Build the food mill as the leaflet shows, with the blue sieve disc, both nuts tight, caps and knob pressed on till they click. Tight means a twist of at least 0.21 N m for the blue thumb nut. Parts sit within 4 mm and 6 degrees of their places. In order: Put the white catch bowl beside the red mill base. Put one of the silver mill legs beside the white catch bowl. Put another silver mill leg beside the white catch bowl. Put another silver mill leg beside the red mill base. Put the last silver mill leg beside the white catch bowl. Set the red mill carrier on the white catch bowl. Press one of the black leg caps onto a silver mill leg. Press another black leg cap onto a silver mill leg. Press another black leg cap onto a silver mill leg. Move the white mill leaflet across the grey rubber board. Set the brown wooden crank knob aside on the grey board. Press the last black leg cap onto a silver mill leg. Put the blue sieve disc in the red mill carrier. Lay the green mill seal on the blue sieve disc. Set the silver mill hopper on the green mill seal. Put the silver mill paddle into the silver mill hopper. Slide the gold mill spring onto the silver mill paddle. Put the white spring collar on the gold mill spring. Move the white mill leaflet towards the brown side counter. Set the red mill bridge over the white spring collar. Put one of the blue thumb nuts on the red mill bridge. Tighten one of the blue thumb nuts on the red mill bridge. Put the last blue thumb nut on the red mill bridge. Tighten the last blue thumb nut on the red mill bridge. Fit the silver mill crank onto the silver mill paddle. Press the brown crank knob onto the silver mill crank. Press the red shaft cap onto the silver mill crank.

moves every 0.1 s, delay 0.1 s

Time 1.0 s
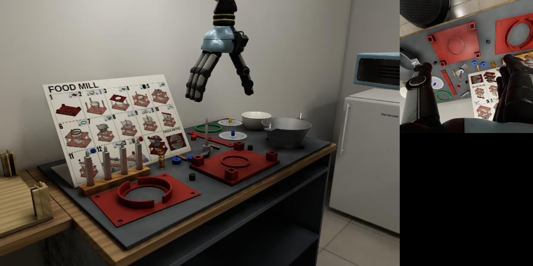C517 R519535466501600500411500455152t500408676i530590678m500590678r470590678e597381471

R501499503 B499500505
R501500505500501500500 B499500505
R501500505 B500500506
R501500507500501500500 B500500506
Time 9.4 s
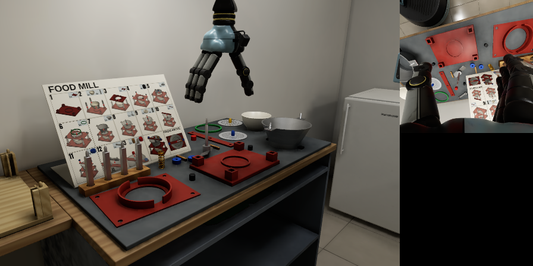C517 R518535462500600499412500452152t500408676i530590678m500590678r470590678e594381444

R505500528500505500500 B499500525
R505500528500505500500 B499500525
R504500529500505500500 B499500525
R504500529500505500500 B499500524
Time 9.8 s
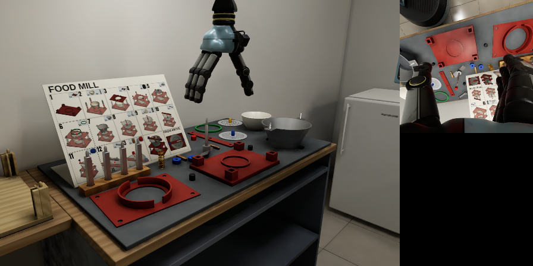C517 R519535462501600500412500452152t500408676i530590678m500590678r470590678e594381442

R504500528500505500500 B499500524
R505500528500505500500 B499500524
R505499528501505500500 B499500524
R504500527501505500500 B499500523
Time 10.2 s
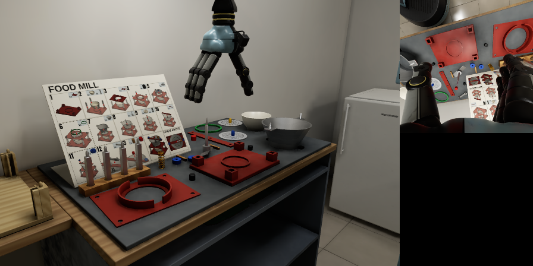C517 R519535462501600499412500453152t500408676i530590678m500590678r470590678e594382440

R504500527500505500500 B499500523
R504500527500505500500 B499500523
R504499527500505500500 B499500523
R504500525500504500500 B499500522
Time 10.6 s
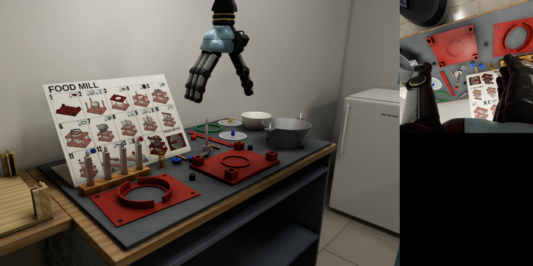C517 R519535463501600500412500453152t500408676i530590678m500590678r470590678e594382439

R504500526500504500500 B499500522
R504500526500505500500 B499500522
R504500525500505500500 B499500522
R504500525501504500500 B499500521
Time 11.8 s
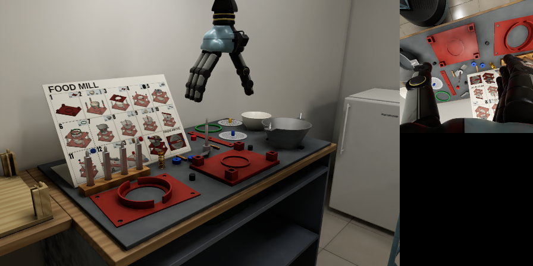C517 R519535464501600500411500454152t500408676i530590678m500590678r470590678e595384437

R504500521500503500500 B499500519
R504500522500504500500 B499500518
R504500522501504500500 B499500517
R503500521501504500500e498502504 B499500517
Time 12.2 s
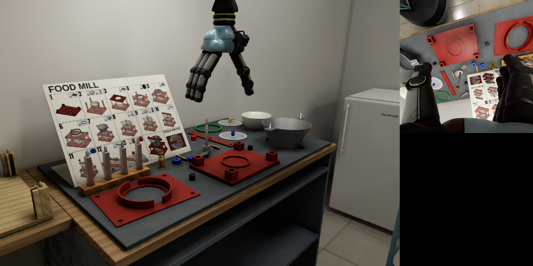C517 R519535464501600499411500454152t500408676i530590678m500590678r470590678e595384436

R503500519500504500500e498502504 B500500517
R503499519500503500500 B500500517
R503499520500503500500 B499500516
R503500519500503500500 B499500516
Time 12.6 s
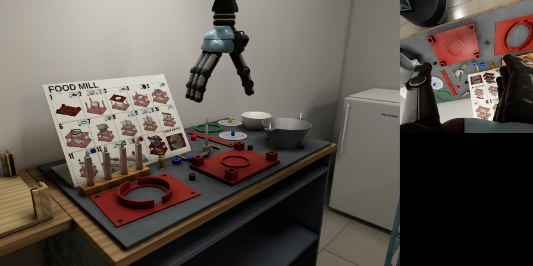C517 R519535464501600500411501454152t500408676i530590678m500590678r470590678e595385434

R503500519500503500500 B499500515
R503500517500503500500 B499500515
R503500517500503500500 B500500514
R504499517500503500500 B500500514
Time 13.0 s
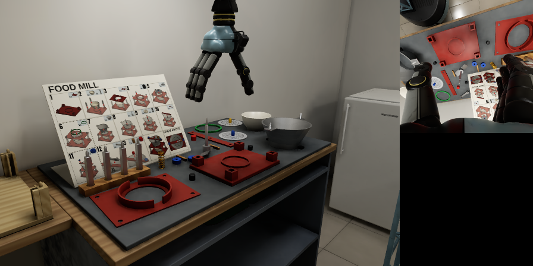C517 R519535465501600499411500454152t500408676i530590678m500590678r470590678e595385434

R503500517500503500500 B499500513
R503500516500503500500 B499500513
R503500516500503500500 B499500513
R502500514501503500500 B500500513
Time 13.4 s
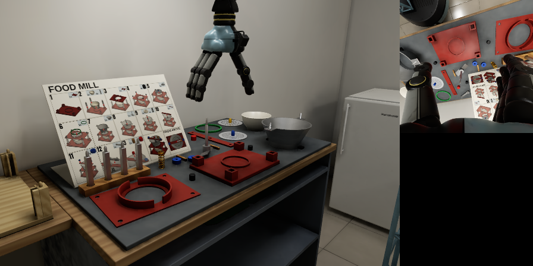C517 R519535466501600499411500455152t500408676i530590678m500590678r470590678e595386434

R503500514501503500500 B500500512
R503500514500503500500 B499500511
R503500514 B499500510
R502500513500502500500 B500500510
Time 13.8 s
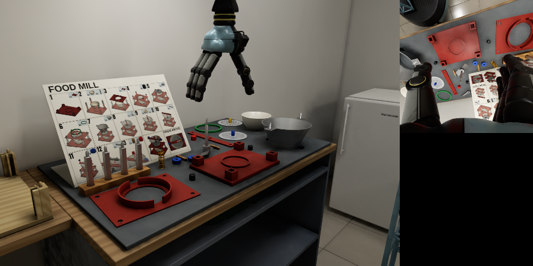C517 R519535466501600500411500455152t500408676i530590678m500590678r470590678e595386433

R501500511500502500500 B500500510
R502500511500502500500 B499500510
R503499513500502500500 B499500509
R502499512500502500500 B500500508
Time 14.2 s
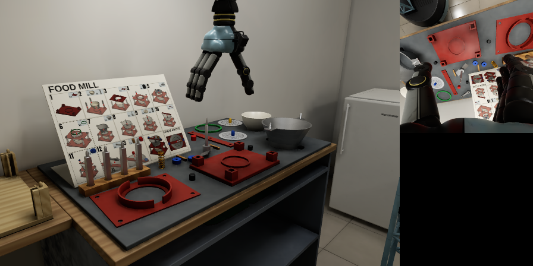C517 R520535467501600500411500455152t500408676i530590678m500590678r470590678e595386433

R501500509500502500500 B500500508
R501501508 B500500507
R502500510500502500500 B500500507
R502499510 B500500506
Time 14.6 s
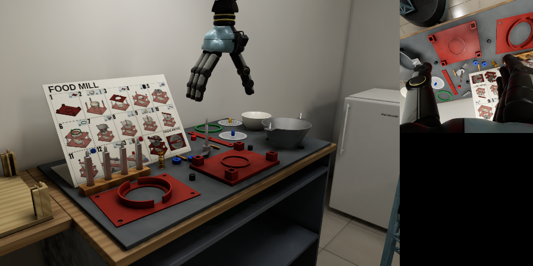C517 R519535467501600499411500455152t500408676i530590678m500590678r470590678e595387433

R501500508500501500500 B499500506
R501500507501501500500 B499500505
R502500506 B500500505
R501499505500501500500 B500500504
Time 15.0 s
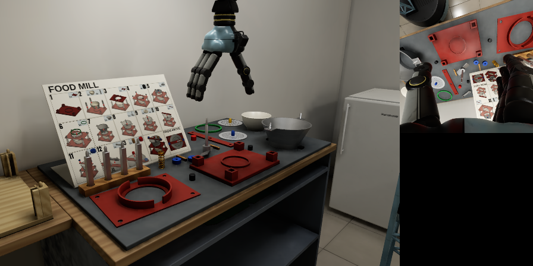C517 R520535468501600500410501456152t500408676i530590678m500590678r470590678e595387433

R501499505 B500500504
R502500506500501500500 B500500503
R501500505500501500500 B500500503
R500500503500501500500
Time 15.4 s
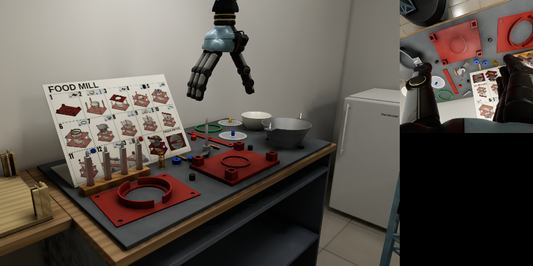C517 R520535469501600500410501456152t500408676i530590678m500590678r470590678e595387433

R501500503 B500500502
R501500503
R501500502500501500500
R499500496500500500500
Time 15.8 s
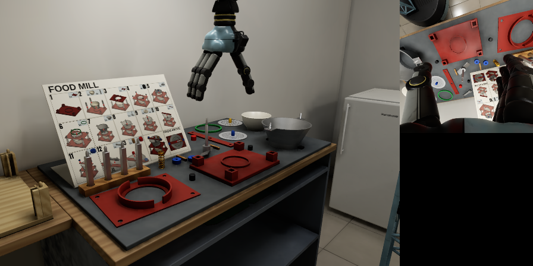C517 R520535469501600500410501456152t500408676i530590678m500590678r470590678e595387433

R498500491500498500500
R499499494 B501500500
R502499500 B503500500
R503500503 B504500500
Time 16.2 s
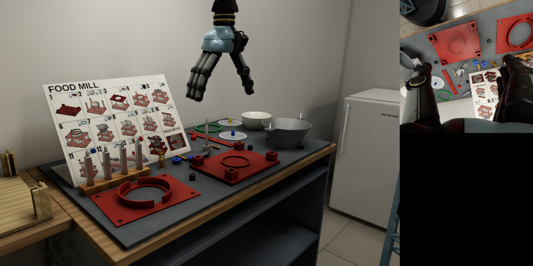C517 R519535467501600500411501455152t500408676i530590678m500590678r470590678e595387432

R503500503 B505500500
R504500504 B506500500
R505500505 B506500500
R505500505 B507500500
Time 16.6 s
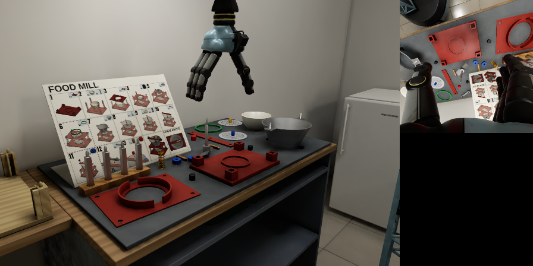C517 R519535467501600500411501455152t500408676i530590678m500590678r470590678e595386431

R506500506 B508500500
R507500506 B509500500
R507500507 B510500500
R508500509 B511500500
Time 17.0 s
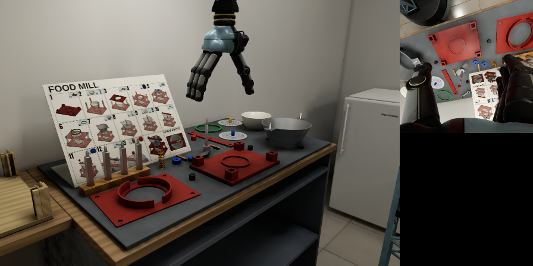C517 R519535467501600500411501455152t500408676i530590678m500590678r470590678e593385430

R508500509 B512500500
R508499509 B512500500
R509499509 B513500500
R510500510 B514500500
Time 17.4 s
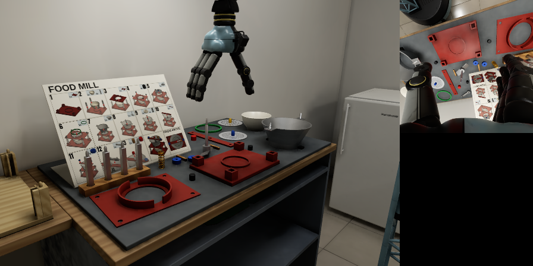C517 R519535467501600500411501455152t500408676i530590678m500590678r470590678e591384428

R510500511 B514500500
R510500511 B514500500
R511500511 B515500500
R511500511 B516500500
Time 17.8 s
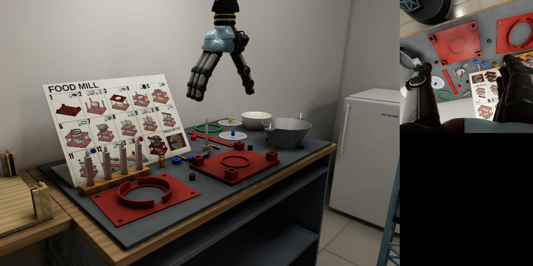C517 R520535467501600500411500455152t500408676i530590678m500590678r470590678e589383427

R511500512 B516500500
R511500512 B516500500
R512499513 B517500501
R512499513 B517500501
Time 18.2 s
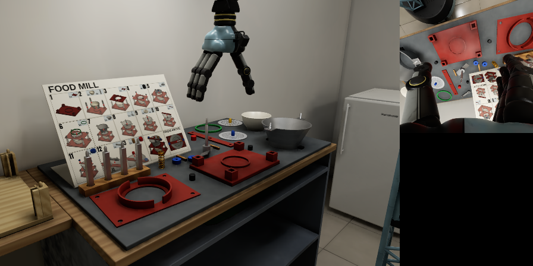C517 R520535467501600500411500455152t500408676i530590678m500590678r470590678e586382424

R511500512 B517500500
R512500513 B517500500
R512500513 B518500500
R512500512 B518500500
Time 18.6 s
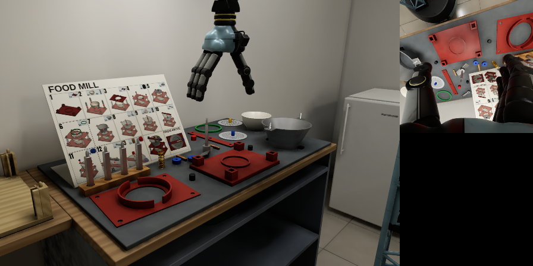C517 R520535467501600500411500455152t500408676i530590678m500590678r470590678e583381422

R512500513 B517500500
R512500513 B517500500
R512500513 B517500500
R512500512 B517500500
